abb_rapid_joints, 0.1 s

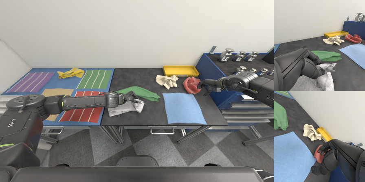R joints 110 85 -122 106 -102 41 -164, 496 -409 953, 0 0 -100, 98 18 0, 44, tips 13 11 104, 18 67 105, 3 68 105, -11 68 102, -23 70 92. L joints 67 42 -97 116 23 -39 109, 472 -2 887, -5 -62 -78, -100 9 -1, 1, tips 12 -28 105, 21 -41 105, 5 -42 105, -8 -36 47, -18 -35 42. Torso joints 730. Base. Head 0 50. Camera 130 -1 1395, 64 0 -77, 0 -100 0
T_ROB_R: MoveAbsJ [109.7,84.8,-121.9,106.3,-101.6,41.5,-163.8], vmax, fine, tool0;
T_ROB_R: g_MoveTo 44.4;
T_ROB_R: Set_thumb [12.5,10.8,104.2];
T_ROB_R: Set_index [17.5,67.4,105.4];
T_ROB_R: Set_middle [3.4,68.2,105.4];
T_ROB_R: Set_ring [-10.6,68.3,102.1];
T_ROB_R: Set_little [-23.0,70.1,91.8];
T_ROB_L: MoveAbsJ [67.0,42.5,-96.7,115.9,22.6,-39.0,108.9], vmax, fine, tool0;
T_ROB_L: g_MoveTo 1.2;
T_ROB_L: Set_thumb [12.0,-27.6,104.6];
T_ROB_L: Set_index [20.7,-41.0,104.9];
T_ROB_L: Set_middle [5.3,-41.9,105.4];
T_ROB_L: Set_ring [-8.1,-35.9,46.8];
T_ROB_L: Set_little [-18.3,-34.7,42.4];
Set_torso [729.7];
Set_base [0.0,0.0,0.0];
Set_head [-0.1,50.1];

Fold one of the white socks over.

T_ROB_R: MoveAbsJ [109.7,84.8,-121.9,106.3,-101.7,41.5,-163.8], vmax, fine, tool0;
T_ROB_R: g_MoveTo 44.6;
T_ROB_R: Set_thumb [12.7,10.5,104.2];
T_ROB_R: Set_index [17.5,67.9,105.5];
T_ROB_R: Set_middle [3.4,68.0,105.4];
T_ROB_R: Set_ring [-10.6,69.0,102.1];
T_ROB_R: Set_little [-22.8,70.6,91.6];
T_ROB_L: MoveAbsJ [60.7,46.9,-93.0,114.5,17.6,-30.5,112.9], vmax, fine, tool0;
T_ROB_L: g_MoveTo 0.0;
T_ROB_L: Set_thumb [13.9,-45.2,98.8];
T_ROB_L: Set_index [18.1,-34.7,102.6];
T_ROB_L: Set_middle [4.5,-35.1,101.6];
T_ROB_L: Set_ring [-8.2,-35.7,47.1];
T_ROB_L: Set_little [-18.0,-34.7,42.4];
Set_base [-0.2,0.0,0.0];
Set_head [0.0,50.1];
